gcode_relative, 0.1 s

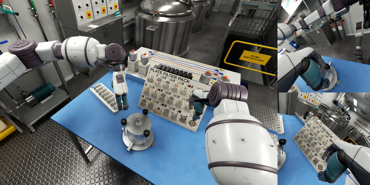R 756 -511 252, 0 -1 -100, 94 35 0, 47, tips 22 24 153, 30 91 154, 6 92 155. L 640 -155 232, 0 1 -100, 67 74 1, 46, tips 22 -25 153, 30 -91 155, 6 -91 154. Base. Camera 243 -471 773, 65 34 -68, 48 -88 2

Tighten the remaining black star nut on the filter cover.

T2 G91 G1 X4.7 Y4.8 Z1.6 A-0.1 B-0.2 C4.9 S46.0
